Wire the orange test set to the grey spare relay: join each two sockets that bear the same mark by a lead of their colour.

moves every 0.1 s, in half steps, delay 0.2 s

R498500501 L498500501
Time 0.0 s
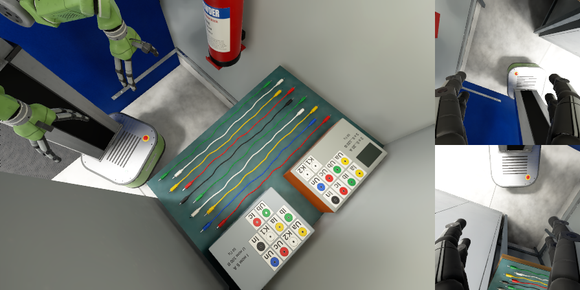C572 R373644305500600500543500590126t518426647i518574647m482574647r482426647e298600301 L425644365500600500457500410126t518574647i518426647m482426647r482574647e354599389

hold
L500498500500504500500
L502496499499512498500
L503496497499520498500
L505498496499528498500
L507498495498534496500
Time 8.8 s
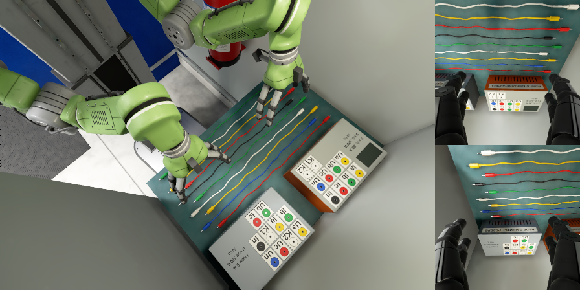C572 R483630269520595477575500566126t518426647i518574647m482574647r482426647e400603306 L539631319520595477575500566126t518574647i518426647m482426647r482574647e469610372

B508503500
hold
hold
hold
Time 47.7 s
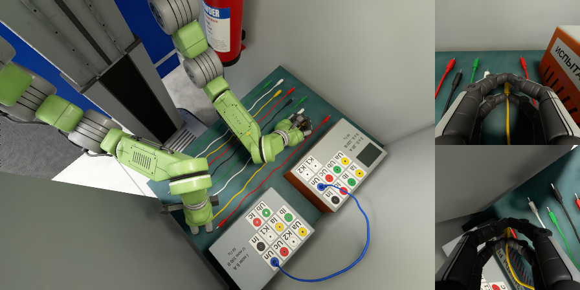C572 R478658241498593462480536591000t518497645i518506647m482506646r482491645e413621298 L568679324571549551560497420000t518504645i518495645m482492645r482508645e480632354

R504476505501502494500 L505450506464498509500
R507476505501504494500 L507448502465496511500
R507476505501504494500 L508446501465494511500
R509476505501504494500 L508444501466492512500
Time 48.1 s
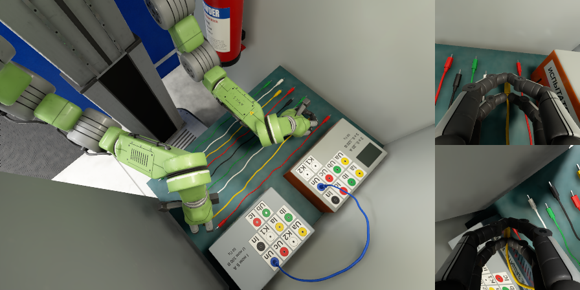C572 R479653242500593463482537591000t518497645i518506647m482506646r482491645e413620298 L569670324567564537561481423000t518504645i518495645m482492645r482508645e478633360

R509476505502506493500 L508444501467492514500
R509474505502506493500 L508444501469490515500
R509476505502506493500 L507446499469488515500
R511476504502506493500 L506450498469484515500
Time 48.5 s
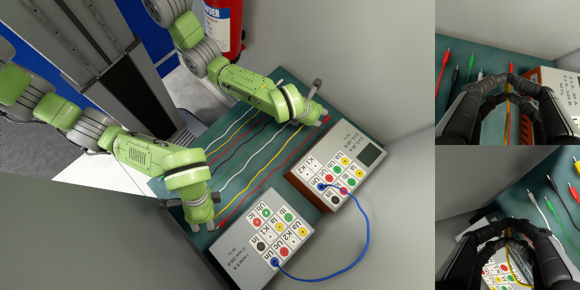C572 R481648243503593463487537592000t518497645i518506647m482506646r482491645e414618297 L571659324559578522567468433000t518504645i518495645m482492645r482508645e480631362

R511476504502506493500 L506454498470482514500
R511478504501506492500 L506458498471482516500
R511478504501508492500 L506460498473482514500
R509478505502508490500 L505462496473480514500
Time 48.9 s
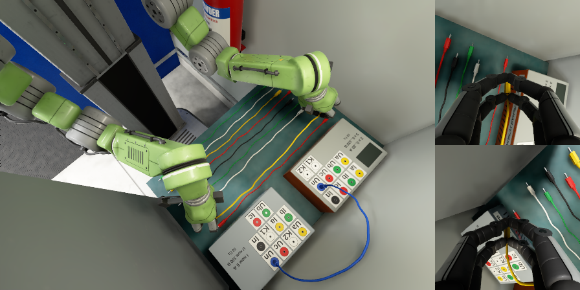C572 R484643244506593465493536593000t518497645i518506647m482506646r482491645e416615297 L572649323549587509577462449000t518504645i518495645m482492645r482508645e486627361

R510480502502508490500 L503468495473478514500
R511482501504510489500 L502472493474476513500
R511482501506514488500 L500476490474476513500
R513482500504516486500 L499478486474476513500
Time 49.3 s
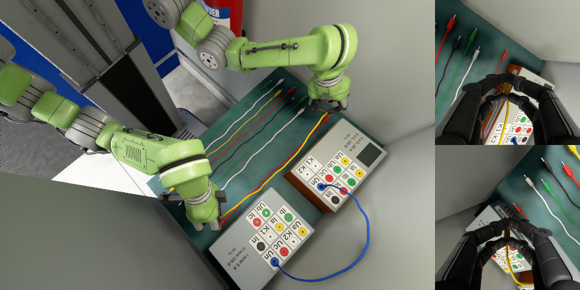C572 R486639244510593465500535594000t518497645i518506647m482506646r482491645e417613296 L573642322540592498586462466000t518504645i518495645m482492645r482508645e493621360

R514484499505518483500 L497480484476474512500
R516484500505520483500 L495480481476474509500e512492498
R516484500503520482500 L494480479476474509500e508494501
R516486500503520482500 L494480479476472509500e504492502
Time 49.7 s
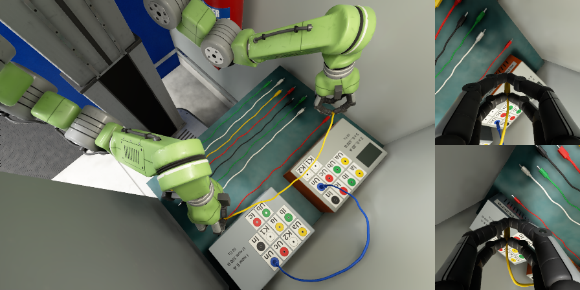C572 R490635244516593467515531594000t518497645i518506647m482506646r482491645e418612295 L574637318531594486594467493000t518504645i518495645m482492645r482508645e496617360

R517486499505522481500e503502497 L494482479476472509500e503492503
R517486499505524481500e506504498 L492484478476472509500e500496503
R520486499505524481500e506504498 L491484476477472506500e497498503
R522486498504524479500e504502499 L491484474477472506500e494500502
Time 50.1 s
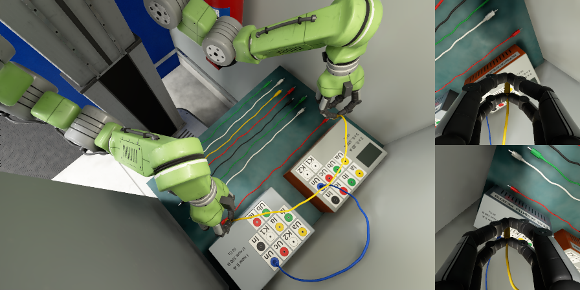C572 R494632244523592467533525591000t518497645i518506647m482506646r482491645e419611295 L573633313529593476595474517000t518504645i518495645m482492645r482508645e497615361

R522486498502524480500e504502502 L490486472477472506500e493502501
R524486501502526480500e507502502 L489484470477472506500e492504499
R527486501502526477500e508504501 L488484469478470505500
R537486504502524477500 L480484457477472503500
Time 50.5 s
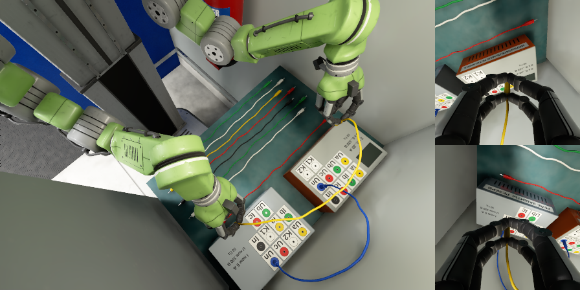C572 R499630244530589465552516584000t518497645i518506647m482506646r482491645e420612295 L571630307530589467590484541000t518504645i518495645m482492645r482508645e495615361

R550486508501524479500 L469484440478474502500
R565488522500520482500 L458486429484480503500
R575488542500516487500 L444488424488486502500
R569492550501510492500 L443492436493490501500
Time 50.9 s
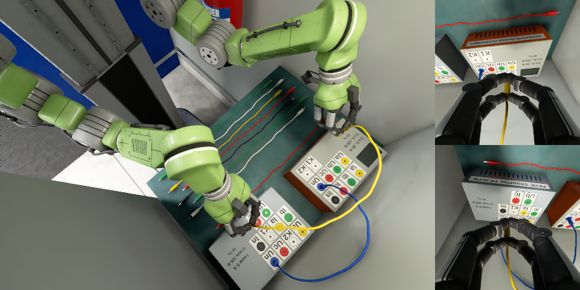C572 R508627244536584460569505572000t518497645i518506647m482506646r482491645e423612295 L567627298536584460580495560000t518504645i518495645m482492645r482508645e492617359

R549494545 L452496457
R528498531 L468496477497500500500
R510496515499500498500
hold
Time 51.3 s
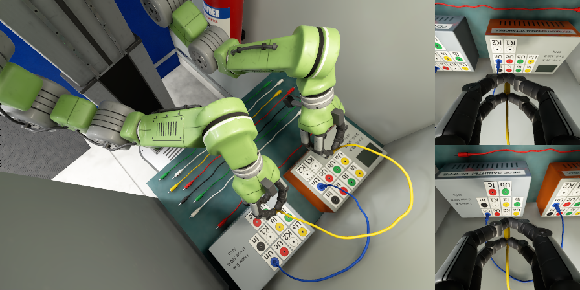C572 R522625253537582457575501566000t518497645i518506647m482506646r482491645e432609297 L557626284538582458574499567000t518504645i518495645m482492645r482508645e487617355

L498498501500500500500
hold
hold
hold
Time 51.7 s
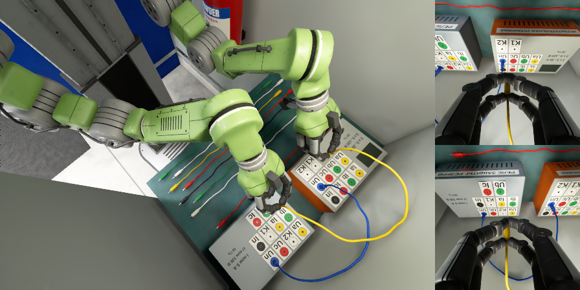C572 R524625255538582457575500566000t518497645i518506647m482506646r482491645e433609298 L555625283538582457575500567000t518504645i518495645m482492645r482508645e486617355

R517498486 L524498504
R537500470501500502500 L550500508501500502500
R557502453504500502500 L578502511505500503500
R570506443505500503500 L594508514507500505500
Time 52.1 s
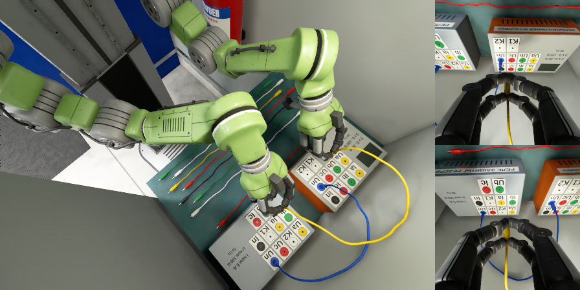C572 R526625253538582457575501566000t518497645i518506647m482506646r482491645e434608297 L559625283538582457575500567000t518504645i518495645m482492645r482508645e487617355

R573518441505500503500 L595516513507500505500
R564530448505498503500 L585528513507500505500
R541536464 L556536511505500503500
R517534483500500500500 L526534507
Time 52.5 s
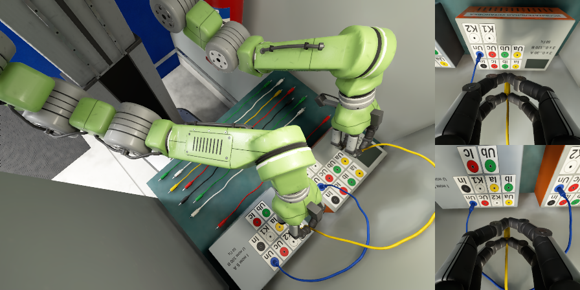C572 R541629241535585460575500566000t518497645i518506647m482506646r482491645e448600290 L578629286534586461575500566000t518504645i518495645m482492645r482508645e500611351

R502522496 L505520503
L497504503
hold
hold
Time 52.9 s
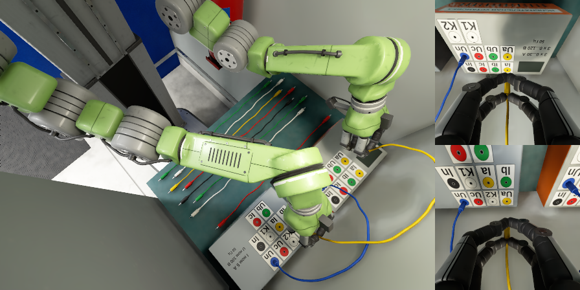C572 R546635237534586461575501566000t518497645i518506647m482506646r482491645e453598287 L585635287533587463575500566000t518504645i518495645m482492645r482508645e505610351

hold
hold
hold
hold
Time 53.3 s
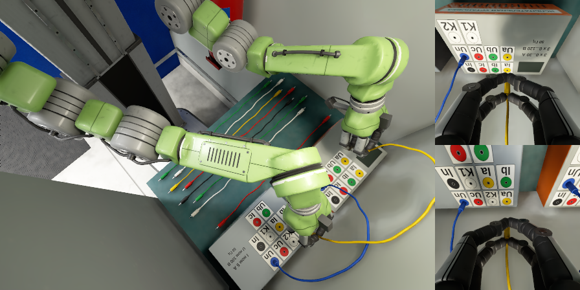C572 R546635237534585461575501566000t518497645i518506647m482506646r482491645e453598287 L585635287533587463575500566000t518504645i518495645m482492645r482508645e504610351

R496518501 L496516501
R496538501 L496538498
R496552501 L496552498
R497552500 L497552500
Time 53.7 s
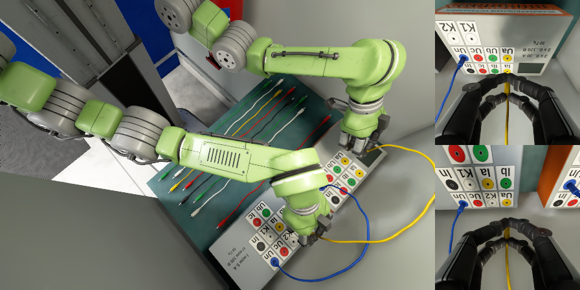C572 R546637237534585461575501566000t518497645i518506647m482506646r482491645e453599287 L584637287533587463575500566000t518504645i518495645m482492645r482508645e504611351

R497544500 L498544501
R497534500 L497534503
R496524501 L496522501
R496518501 L496518501
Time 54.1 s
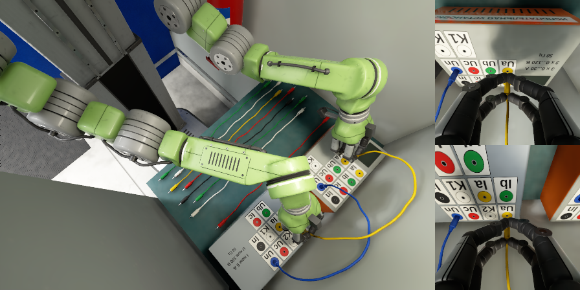C572 R546648237534585461575501566000t518497645i518506647m482506646r482491645e452603287 L585648287533587463575500566000t518504645i518495645m482492645r482508645e502615352

R498514501 L497514500
R498512501 L497512500
R496510501 L497508500
hold
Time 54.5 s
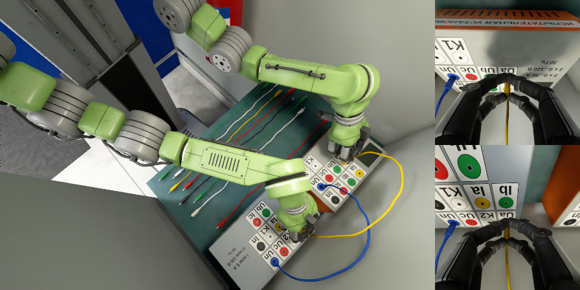C572 R546651237534585461575500566000t518497645i518506647m482506646r482491645e451604287 L584652287534586463575500566000t518504645i518495645m482492645r482508645e501616353

hold
hold
R497514500 L497508500
R496522501 L497514500
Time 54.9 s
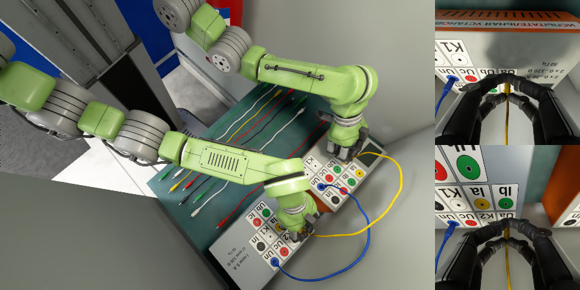C572 R546652237535585460575500566000t518497645i518506647m482506646r482491645e451605287 L584653287534586463575499566000t518504645i518495645m482492645r482508645e501617353

R494530502 L497522503
R494534502 L497532503
R494544502 L497538503
R496550501 L497542503
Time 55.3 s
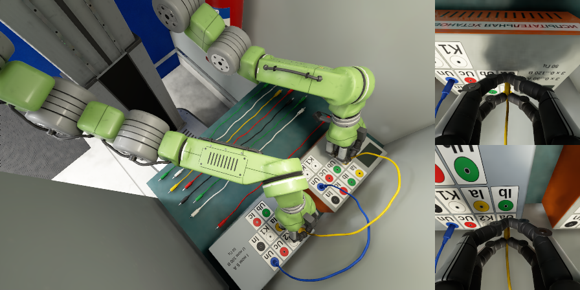C572 R546653238536584460575500566000t518497645i518506647m482506646r482491645e451605287 L584654287534586462575499566000t518504645i518495645m482492645r482508645e501617353

R494546499 L497542503
R494538502 L495538504
R496520501 L496520501505500506500
R497502500 L497502500
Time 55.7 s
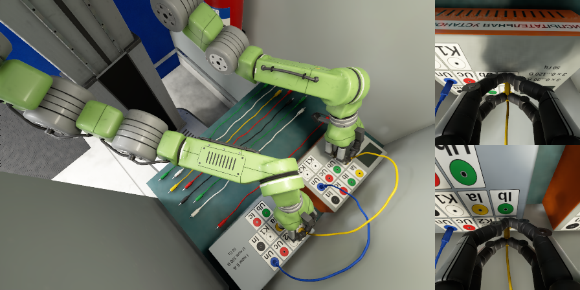C572 R546655237537583459575499566000t518497645i518506647m482506646r482491645e451606288 L584655287536584461575499567000t518504645i518495645m482492644r482508644e500618354

R497498500 L497498500
hold
R496500501501500502500
hold
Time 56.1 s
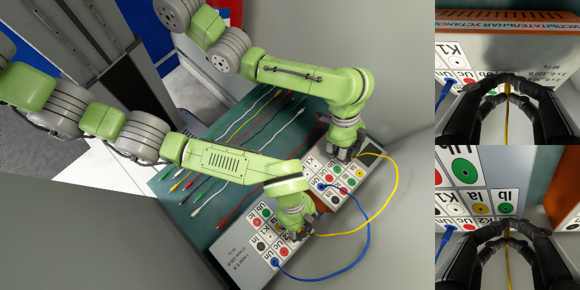C572 R546654237535585460575501566000t518497645i518506647m482506646r482491645e451605287 L584654287534586462575500567000t518504645i518495645m482492645r482508645e501618353

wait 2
Rt500533474i500452455m500454458r500545461 Lt500468476i500545459m500544463r500456463
Rt500517488i500469478m500471480r500530481 Lt500483489i500528481m500528483r500472483
Rt500496499i500497496m500497497r500505497 Lt500503499i500501497m500503498r500496498
Rt500489502i500509500m500508501r500495501 Lt500510502i500490501m500493502r500506502
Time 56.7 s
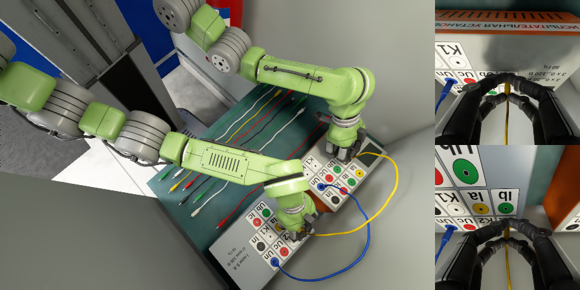C572 R546654238534585461575501567000t518497645i518506647m482506646r482491645e451605287 L584654287534586462575500567000t518504645i518495645m482492645r482508645e501617353

Rm500510501r500494502 Lt500509502m500492502r500507502
Rm500510502r500493502 Lm500492502r500507502
Rm500505501r500496501 L500498500m500496501r500506502
Rt500499500m500501500r500499500 Lm500499500r500501500
